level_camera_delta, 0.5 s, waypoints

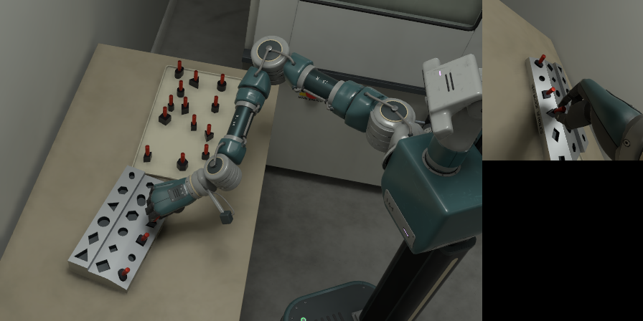R -78 1335 842, -36 92 15, -84 -26 -47, 1, tips 15 34 125, 16 57 126, 7 44 67, -10 41 60, -21 40 54. Base. Camera 2213, 8 79 61, 100 -10 0

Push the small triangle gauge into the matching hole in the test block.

R497509501500500500499t500506499i501493498m500500501r500500501l500499500 B500500500
